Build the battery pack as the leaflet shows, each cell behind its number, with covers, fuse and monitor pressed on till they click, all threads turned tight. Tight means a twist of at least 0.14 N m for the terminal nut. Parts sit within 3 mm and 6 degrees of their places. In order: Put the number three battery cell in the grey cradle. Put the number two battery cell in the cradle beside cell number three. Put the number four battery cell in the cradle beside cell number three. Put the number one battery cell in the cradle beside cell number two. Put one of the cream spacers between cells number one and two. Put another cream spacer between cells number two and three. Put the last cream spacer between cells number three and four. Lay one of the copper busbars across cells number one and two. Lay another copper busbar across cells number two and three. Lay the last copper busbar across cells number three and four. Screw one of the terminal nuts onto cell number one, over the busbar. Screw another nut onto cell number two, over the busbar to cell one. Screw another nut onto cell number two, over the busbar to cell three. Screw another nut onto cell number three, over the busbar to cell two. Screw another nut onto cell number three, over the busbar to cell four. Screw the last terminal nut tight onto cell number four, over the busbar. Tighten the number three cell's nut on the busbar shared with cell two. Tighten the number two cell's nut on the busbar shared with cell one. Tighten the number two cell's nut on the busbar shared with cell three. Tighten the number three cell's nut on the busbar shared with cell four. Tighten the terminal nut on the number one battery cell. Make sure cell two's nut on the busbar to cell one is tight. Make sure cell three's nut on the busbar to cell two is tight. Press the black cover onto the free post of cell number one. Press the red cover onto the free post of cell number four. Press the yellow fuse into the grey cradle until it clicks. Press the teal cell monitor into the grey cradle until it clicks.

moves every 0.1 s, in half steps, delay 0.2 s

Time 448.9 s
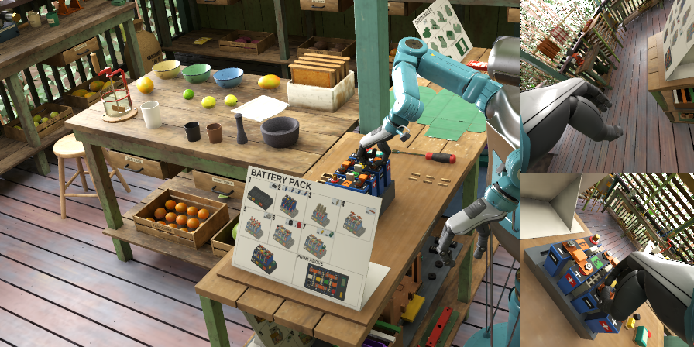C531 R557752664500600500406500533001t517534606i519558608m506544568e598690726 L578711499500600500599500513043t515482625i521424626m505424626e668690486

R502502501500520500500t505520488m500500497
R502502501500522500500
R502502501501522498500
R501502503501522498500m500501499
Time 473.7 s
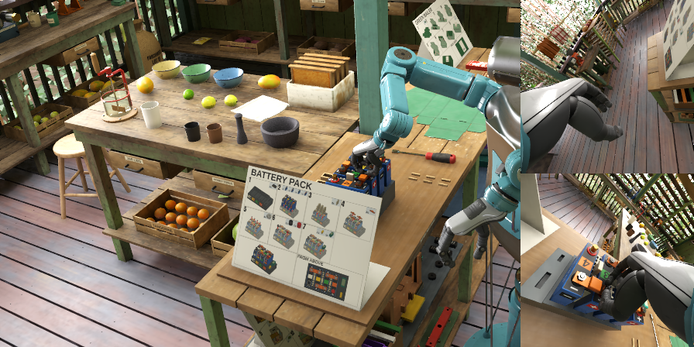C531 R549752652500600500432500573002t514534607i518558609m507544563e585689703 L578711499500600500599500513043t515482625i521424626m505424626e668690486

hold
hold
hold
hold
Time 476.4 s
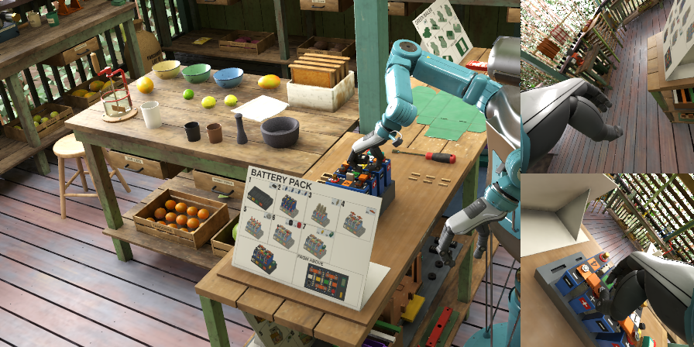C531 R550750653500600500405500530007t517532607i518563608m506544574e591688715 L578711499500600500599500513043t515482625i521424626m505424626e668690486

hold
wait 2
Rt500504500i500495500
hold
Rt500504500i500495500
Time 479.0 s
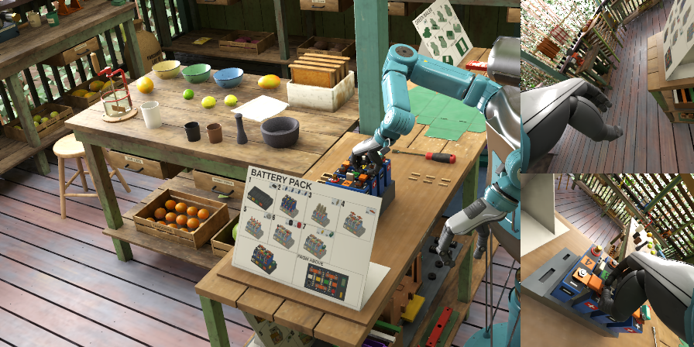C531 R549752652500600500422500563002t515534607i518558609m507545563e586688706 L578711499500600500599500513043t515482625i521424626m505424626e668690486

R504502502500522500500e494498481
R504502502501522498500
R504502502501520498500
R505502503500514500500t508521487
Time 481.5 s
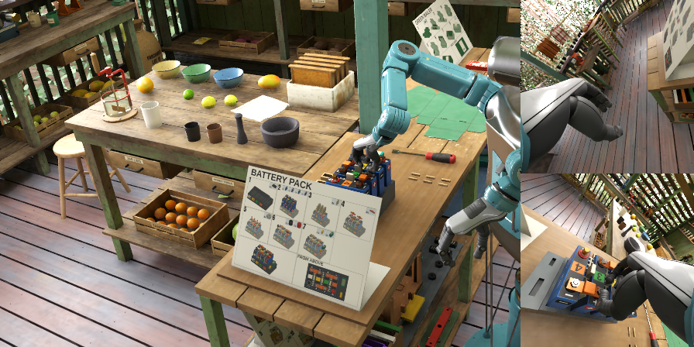C531 R550748652500600500440500580007t517531607i518563608m507544574e586683700 L578711499500600500599500513043t515482625i521424626m505424626e668690486

hold
R500480500
R500456500
R500432500e523454494
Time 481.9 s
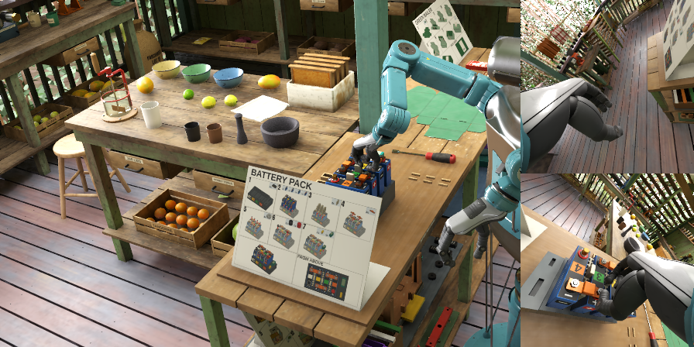C531 R550747653500600500440500580007t517531607i518563608m507544574e586682700 L578711499500600500599500513043t515482625i521424626m505424626e668690486

R500422500e531442491
R501428498e526454493
R501448498e519468494
R500472500e512480495
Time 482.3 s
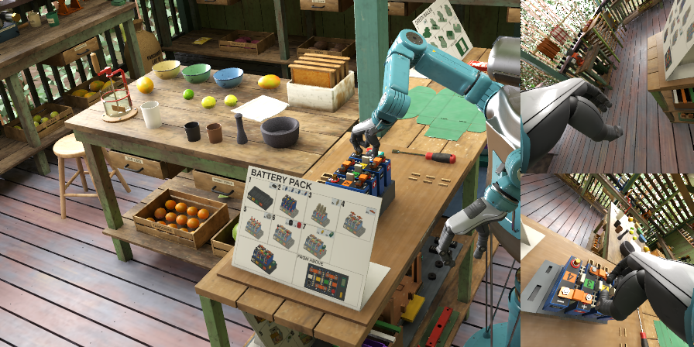C531 R550733652500600500440500580007t517531607i518563608m507544574e590675699 L578711499500600500599500513043t515482625i521424626m505424626e668690486

hold
hold
hold
hold
R500500500501500498500
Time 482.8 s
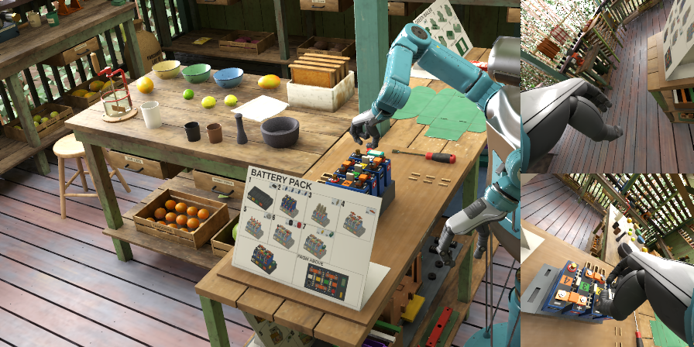C531 R550728652500600500440500580007t517531607i518563608m507544574e593670699 L578711499500600500599500513043t515482625i521424626m505424626e668690486

R502502501502498496500
R504502502502494492500
R506504505504488488500
R510504507504486484500
R513506506504482479500
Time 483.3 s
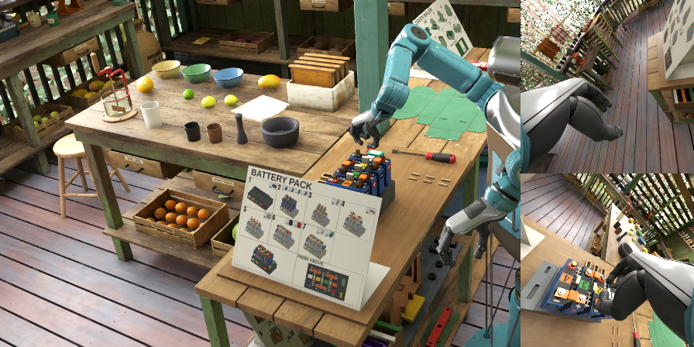C531 R550729653504600501438501578007t517531607i518563608m507544574e593670699 L578711499500600500599500513043t515482625i521424626m505424626e668690486

R514506507503478475500
R515508510505472471500e502504510
R517508511504468469500e503502508
R520506510503464466500e501506512
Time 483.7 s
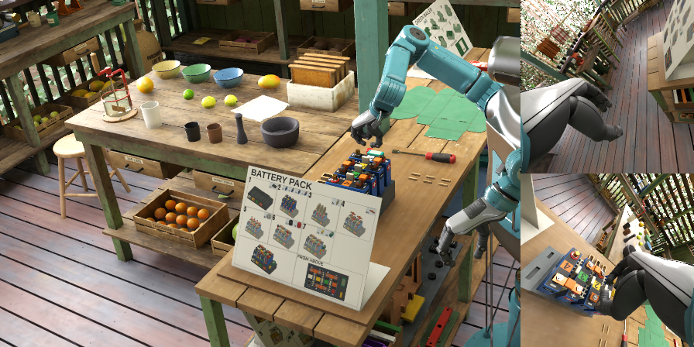C531 R554730654519598506428510569007t517531607i518563608m507544574e592672700 L578711499500600500599500513043t515482625i521424626m505424626e668690486

R523504512501462462500e500508513
R524504514500458460500e499510515
R523502516498452459500e499510515
R523500516496448458500e500512518
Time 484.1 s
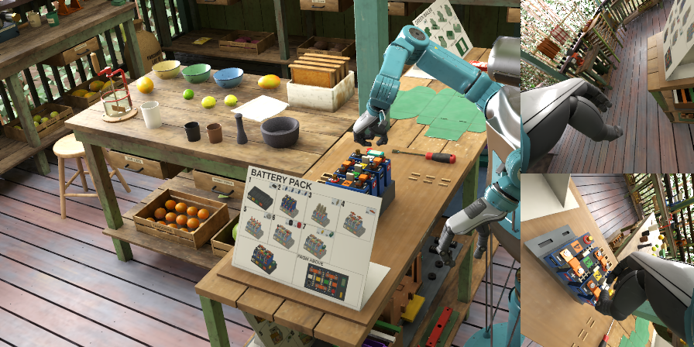C531 R559731657540590515417528548007t517531607i518563608m507544574e593673703 L578711499500600500599500513043t515482625i521424626m505424626e668690486

R522498518493446456500e500514518
R522496520490442457500e500514518
R521496521486438457500e500514518
R521496521483436458500e502514519
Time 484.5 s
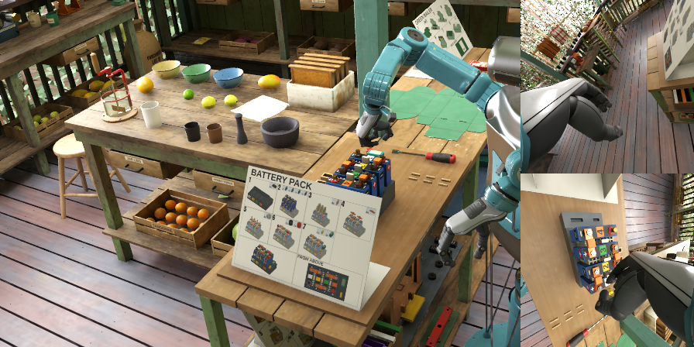C531 R564730661557576531418555515007t517531607i518563608m507544574e593675706 L578711499500600500599500513043t515482625i521424626m505424626e668690486

R518494522479434461500e502514519
R513492522476432463500e502514519
R511494523473432464500e502514519
R509496522469432467500e502516519
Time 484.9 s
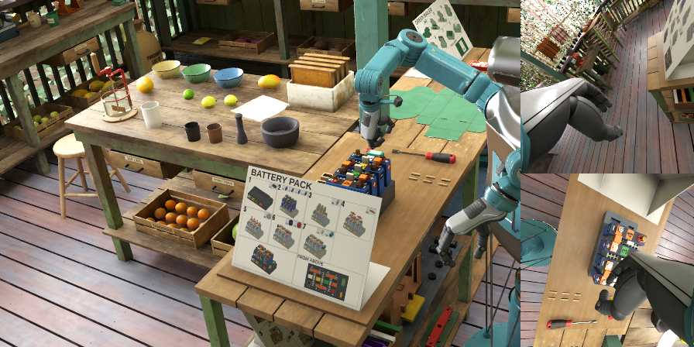C531 R568728666558565549440575472007t517531607i518563608m507544574e593678710 L578711499500600500599500513043t515482625i521424626m505424626e668690486

R505496521466432470500e504516520
R504496520463432475500e505514518
R502498519461434479500e505514518
R498498517461436480500e506514519
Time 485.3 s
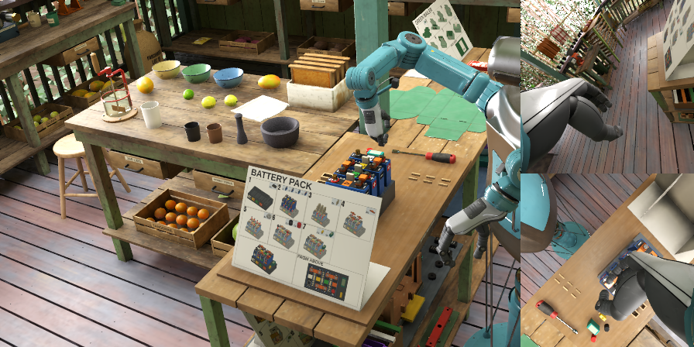C531 R569727671546566560480573435007t517531607i518563608m507544574e594681714 L578711499500600500599500513043t515482625i521424626m505424626e668690486

R496500516459438484500e504512515
R496500513457440488500e502514514
R495502511457442492500e504514515
R494502508458446495500e505512513
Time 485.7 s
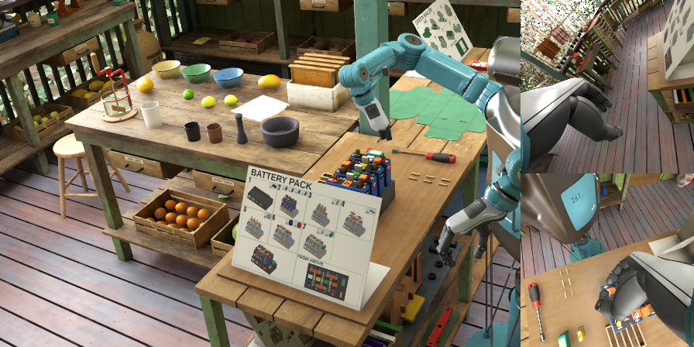C531 R568728675527578556523551417007t517531607i518563608m507544574e595684718 L578711499500600500599500513043t515482625i521424626m505424626e668690486

R493502505459450497500e505512513
R494500504461454498500e505508512
R494502504464460500500
R495502502466464501500e504512511
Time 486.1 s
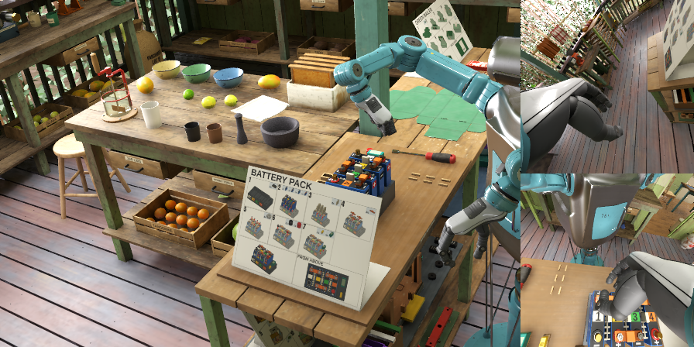C531 R566728675512592537556525421007t517531607i518563608m507544574e596687721 L578711499500600500599500513043t515482625i521424626m505424626e668690486

R496500500468468502500
R496498500471472504500e504502506
R496500500475476505500
R496500500479480505500
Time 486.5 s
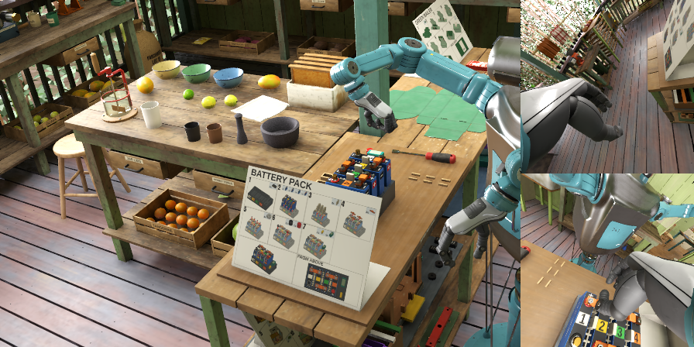C531 R565729675505599516574507433007t517531607i518563608m507544574e596689723 L578711499500600500599500513043t515482625i521424626m505424626e668690486

R498500499483484503500
R498500499488490501500e502498501
R498500499493494501500
hold
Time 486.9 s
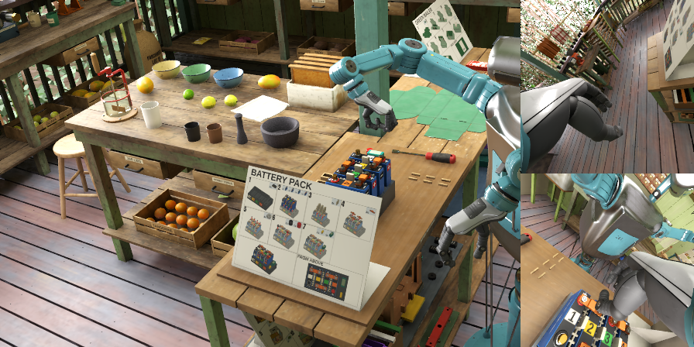C531 R564729674501600502582500443007t517531607i518563608m507544574e597690725 L578711499500600500599500513043t515482625i521424626m505424626e668690486

hold
hold
R500520500
R500544500
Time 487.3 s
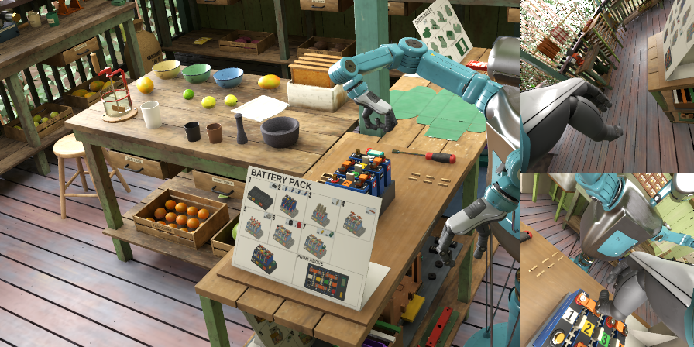C531 R564729674500600500583500445007t517531607i518563608m507544574e597690725 L578711499500600500599500513043t515482625i521424626m505424626e668690486

R500566500
R500574500
R500566500e501518507
R502548501e502510505
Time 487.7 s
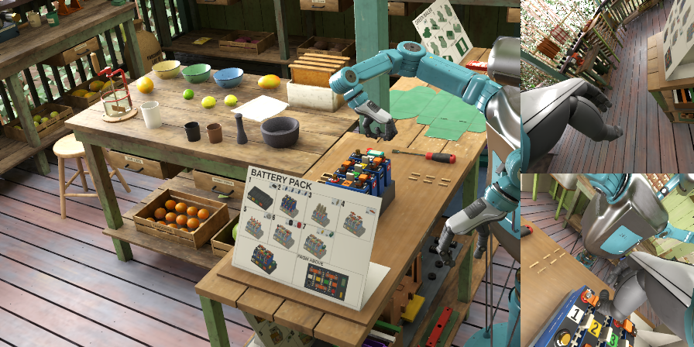C531 R564739674500600500583500445007t517531607i518563608m507544574e597693726 L578711499500600500599500513043t515482625i521424626m505424626e668690486

R500524500e501506503
hold
hold
R500500500
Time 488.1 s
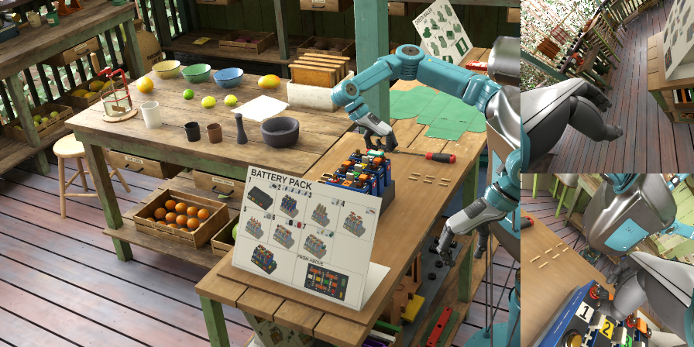C531 R564747674500600500583500445007t517531607i518563608m507544574e597697727 L578711499500600500599500513043t515482625i521424626m505424626e668690486

hold
R502502501500492500500
R502502501500480500500
R501504503500466500500
R503506504502456501500
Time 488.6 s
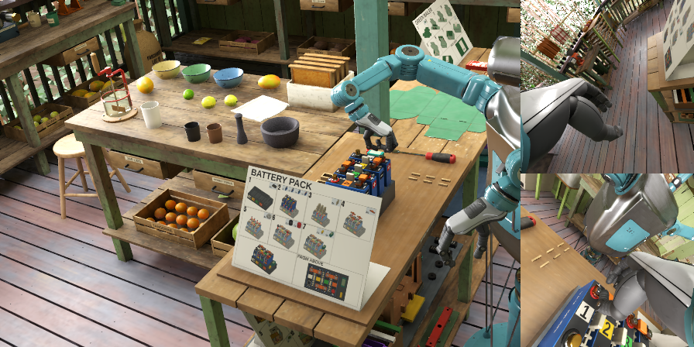C531 R564747674500600500585500448007t517531607i518563608m507544574e596697727 L578711499500600500599500513043t515482625i521424626m505424626e668690486

R503510504502454501500
R503510504500460500500
R501514503500474500500
R502520501500488500500e493500492
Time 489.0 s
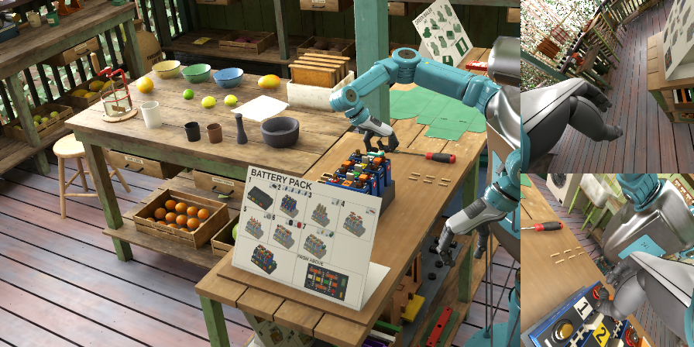C531 R565749675500600500597500475007t517531607i518563608m507544574e593697723 L578711499500600500599500513043t515482625i521424626m505424626e668690486

R500518500
R500508500
hold
hold
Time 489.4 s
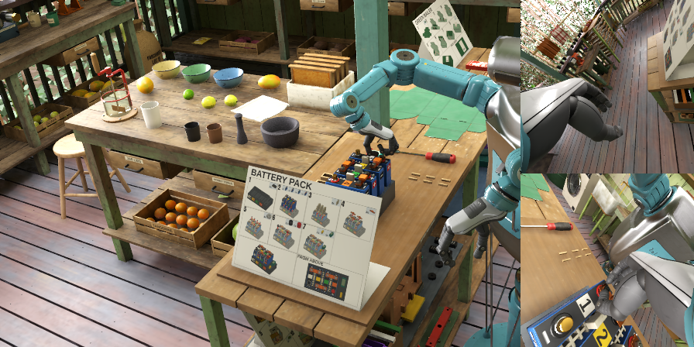C531 R565752675500600500599500484007t517531607i518563608m507544574e592698721 L578711499500600500599500513043t515482625i521424626m505424626e668690486

Rt500502500i500497500
Rt500505500i500495500
Ri500495500
Rt500500499i501495500
Rt500498499i500499499
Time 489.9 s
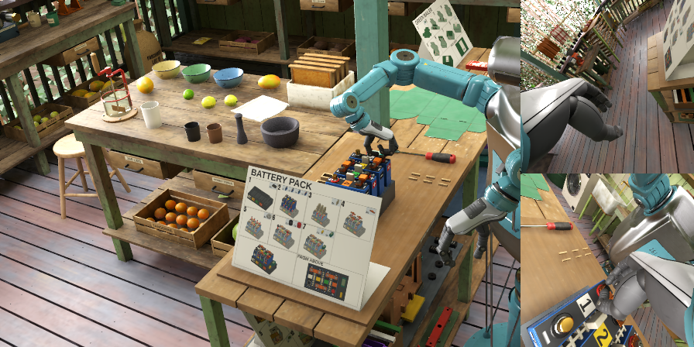C531 R565752675500600500599500484003t517533607i518560608m507544574e592698721 L578711499500600500599500513043t515482625i521424626m505424626e668690486

Rt501506495i501492495m500500499
Rt502514492i503487491m500500497
Rt502512494i503488493
R500500500500504500500t501508496i502491495m500500497
R500500500500520500500t501508496m500500497
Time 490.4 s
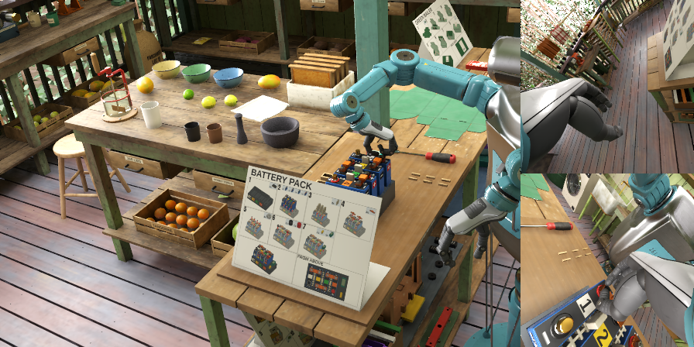C531 R565752675500600500599500484003t517533606i518558608m507544573e592698721 L578711499500600500599500513043t515482625i521424626m505424626e668690486

R500502500500536500500t502509496m500500497
R499502497500546500500t503511494i500490494m500500497
R497500496500550500500t503512493i502489493m500500497
R496500496499550502500t501512493i503488493m500500497e524500528 Le500502500
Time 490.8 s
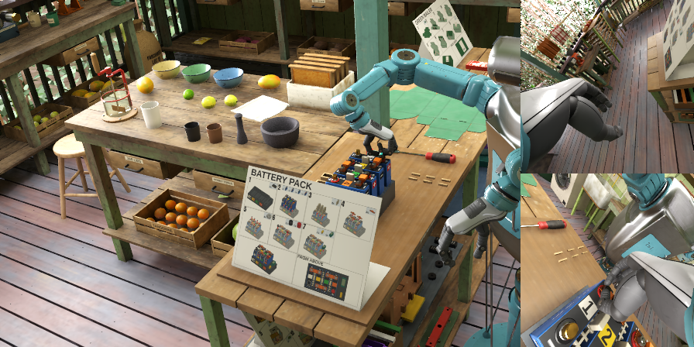C531 R565752675500600500596500471001t517534606i519557607m507544569e593699723 L578711499500600500599500513043t515482625i521424626m505424626e668690486

R496500496500548500500t501514492i501487492m500500497
R501498494498538499500t501513492i500492495
R496496489499528502500t501516492i502488493m500501498
R495498493500522500500
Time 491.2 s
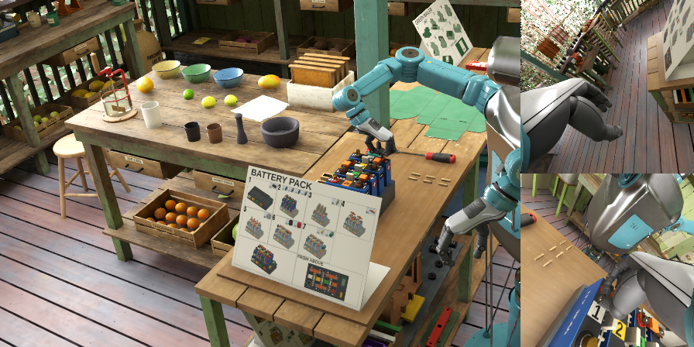C531 R565753676500600501580500440000t519539603i520550604m507544565e598699729 L578711500500600500599500513043t515482625i521424626m505424626e668690486

R498500495500520500500t501516491i503486492
R498502495500520500500t501517490i503485491
R498502495500518500500i503485490
Rt501518488
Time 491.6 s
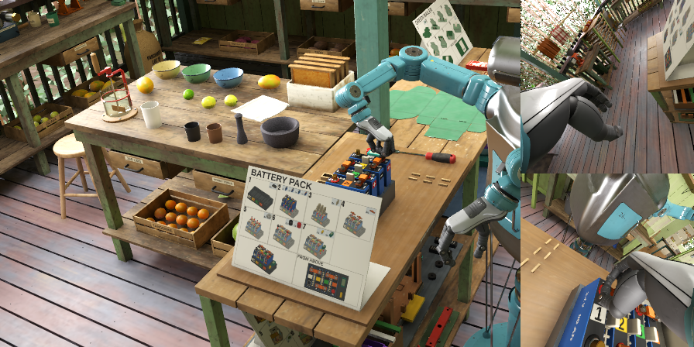C531 R565752676500600500569500427000t520540605i520550605m507545563e601700732 L578711499500600500599500513043t515482625i521424626m505424626e668690486

R496502494500504500500t501519488i504484489
hold
hold
Rt501520487i504484488
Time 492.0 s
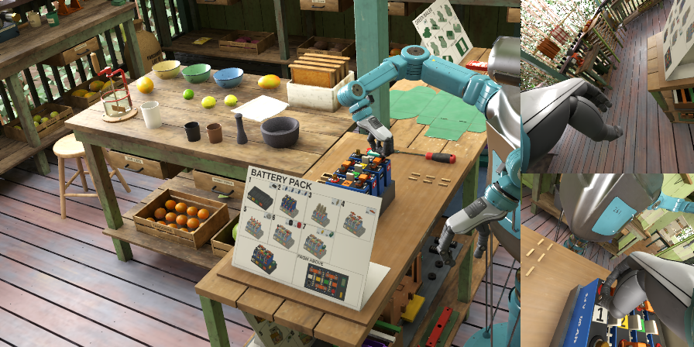C531 R565752675500600500562500422000t520540605i520549606m507545563e603700734 L578711499500600500599500513043t515482625i521424626m505424626e668690486

R497504496t500518489i503487490
Rt499508495i501497496m500498503
Rt498496500i499509500m500500506
R499502497t498492501i498513502m500499507
R499498497t497491501i498511502
R499494497t498492501i499508502m500500502
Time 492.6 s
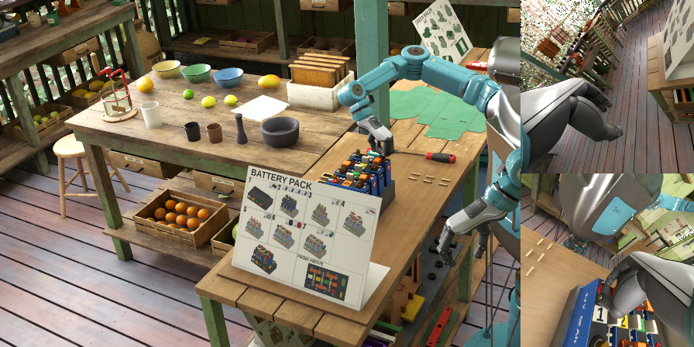C531 R565752675500600500562500422000t520540605i520551606m507543566e603700734 L578711499500600500599500513043t515482625i521424626m505424626e668690486

R500490500t499497501i499504501m500500502
R500484500i500501500m499500504e503490499
R500486500t500501500e501490498
R500492500i500499500e499492497
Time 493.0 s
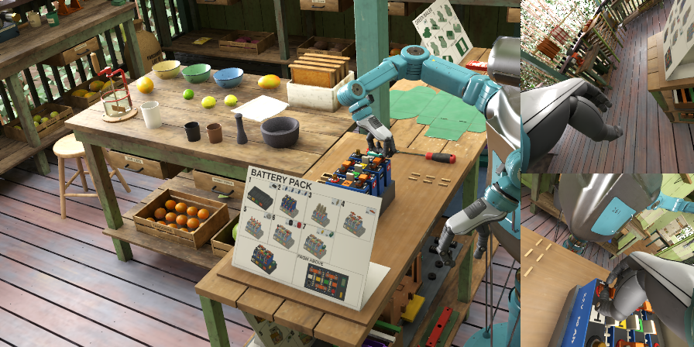C531 R565751675500600500562500422008t517530606i518563608m507543571e603700734 L578711499500600500599500513043t515482625i521424626m505424626e668690486

hold
hold
hold
R500500500500480500500
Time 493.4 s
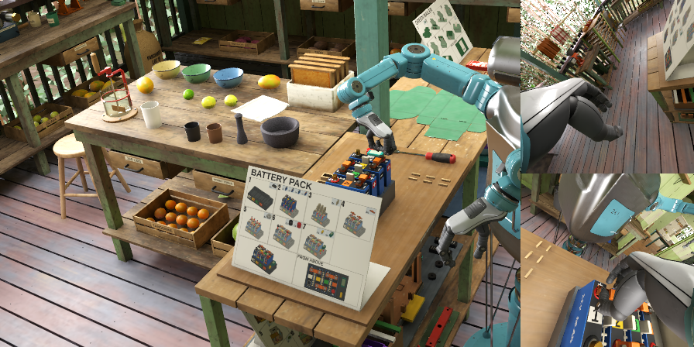C531 R565749675500600500562500422007t517531606i518563608m506543574e603698733 L578711499500600500599500513043t515482625i521424626m505424626e668690486

R500502500500458500500
R499502497500436500500
R497502496500422500500e456490449
R499500497500424500500
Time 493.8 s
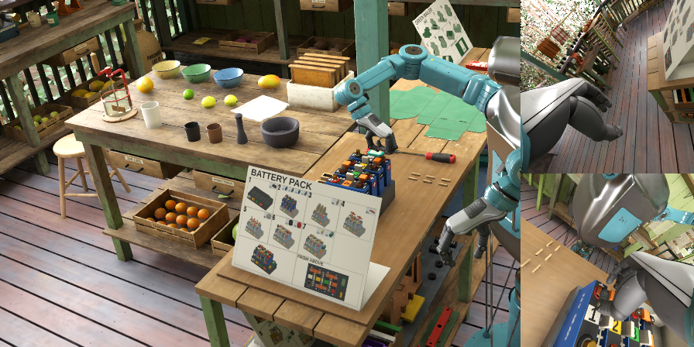C531 R565749675500600500576500435007t517531606i518563608m506543574e600698731 L578711499500600500599500513043t515482625i521424626m505424626e668690486

R499502497500436500500
R500512500500460500500
R500522500502482501500
R500518500
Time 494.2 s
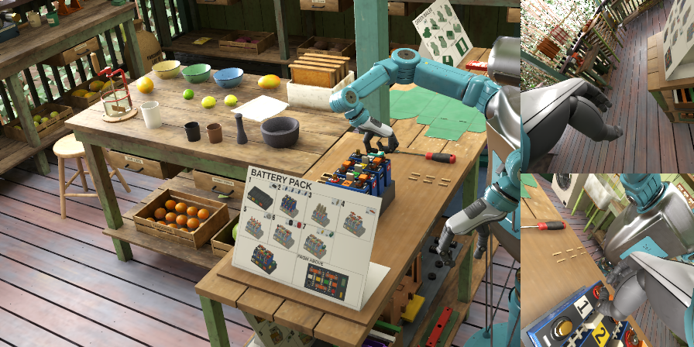C531 R565750674500600499598500480007t517531606i518563608m506543574e593697722 L578711499500600500599500513043t515482625i521424626m505424626e668690486

hold
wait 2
Rt500504500i501495500
hold
Rt500504500i500494500
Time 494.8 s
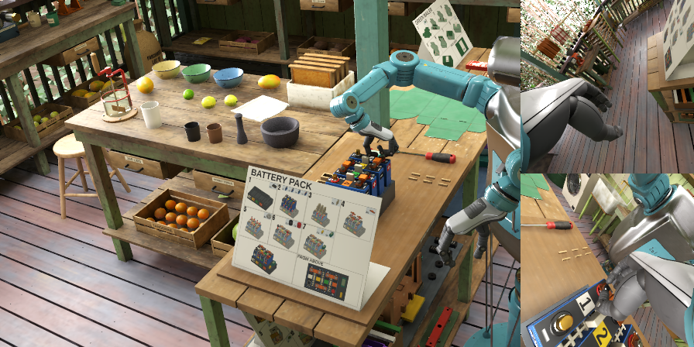C531 R565752674499600500599501484007t517531606i518563608m506543574e591699721 L578711499500600500599500513043t515482625i521424626m505424626e668690486

Ri500494500
Rt501501498i501496497
Rt501509494i502489492m500500498
Rt502516489i504483487m501500497
